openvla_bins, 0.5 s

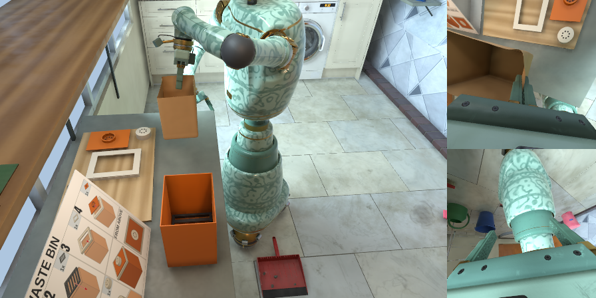R -102 -194 1778, 50 85 18, 63 -50 60, 110. L -154 -221 1107, -14 94 32, -10 -34 94, 2. Base. Camera 1672, 1 -77 -64

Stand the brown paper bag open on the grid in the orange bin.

128 128 128 128 128 128 255 138 162 60 124 124 124 0 128 128 128
